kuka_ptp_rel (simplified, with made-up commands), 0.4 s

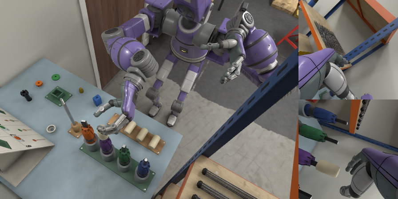R joints 129 11 -66 75 23 -71 -22, 759 -31 301, 76 -56 -32, 59 81 -1, 41, tips 14 19 124, 21 75 126, 4 75 125, -12 75 122. L joints 130 55 -34 144 52 -109 153, 462 179 422, 82 -56 -9, -55 -83 9, 96, tips 15 12 123, 21 -106 124, 4 -106 125, -13 -107 122. Torso joints 259. Camera 934 168 801, -53 -19 -83, -48 87 10

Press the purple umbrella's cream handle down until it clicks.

R: PTP_REL {A1 0.96, A2 2.94, A3 8.36, A4 -4.13, A5 19.20, A6 0.22, A7 -10.89}
R: GRIP(41.0)
L: PTP_REL {A1 0.00, A2 0.05, A3 0.06, A4 0.01, A5 0.05, A6 0.02, A7 -0.01}
